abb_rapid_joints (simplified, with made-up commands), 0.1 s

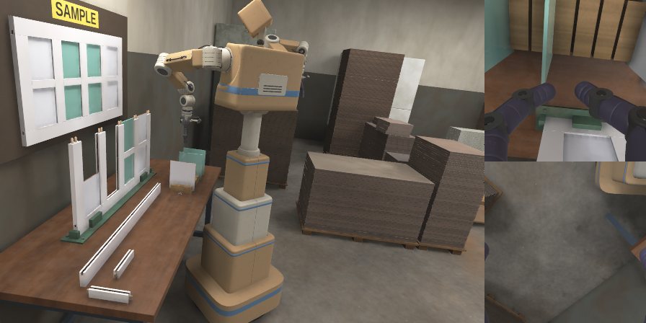R joints 116 2 71 133 83 30 38, 172 -498 1293, 0 0 -100, 0 100 0, 126, tips 0 -74 146, 0 74 147. L joints 81 26 -122 99 -54 -14 127, 333 222 985, 1 -1 -100, -83 56 -2, 16, tips 0 16 146, 0 -16 147. Torso joints 748. Base. Camera -1256 1085 1453, 73 -61 -30, -61 -79 11
T_ROB_R: MoveAbsJ [115.9,2.3,71.5,133.3,83.2,30.1,38.3], v10, fine, tool0;
T_ROB_R: g_MoveTo 126.1;
T_ROB_R: Set_thumb [0.0,-74.4,146.1];
T_ROB_R: Set_index [0.0,73.7,146.7];
T_ROB_L: MoveAbsJ [81.4,26.0,-122.4,99.3,-54.0,-13.8,127.5], v10, fine, tool0;
T_ROB_L: g_MoveTo 15.9;
T_ROB_L: Set_thumb [0.0,16.4,146.1];
T_ROB_L: Set_index [0.0,-16.1,146.8];
Set_torso [748.3];
Set_base [0.0,0.0,0.0];

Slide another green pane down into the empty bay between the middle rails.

T_ROB_R: MoveAbsJ [115.9,2.4,71.4,133.3,83.2,30.2,38.2], v10, fine, tool0;
T_ROB_R: Set_index [0.0,73.6,146.8];
T_ROB_L: MoveAbsJ [78.9,22.7,-123.8,94.3,-51.0,-13.5,118.3], v200, fine, tool0;
T_ROB_L: g_MoveTo 16.3;
T_ROB_L: Set_thumb [0.0,15.8,145.7];
T_ROB_L: Set_index [0.0,-16.1,146.0];
